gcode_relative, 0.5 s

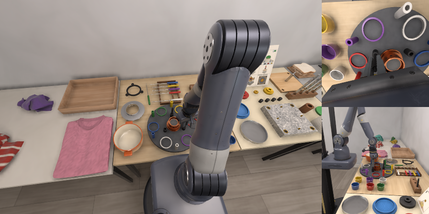R 356 -42 84, 0 0 -100, -25 97 0, 11. Base. Head -7 54. Camera 13 145 764, 58 -7 -81, -12 -99 0

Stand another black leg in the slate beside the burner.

G91 G1 X0.6 Y-0.4 Z-5.8 A0.0 B0.0 C0.0 S0.0
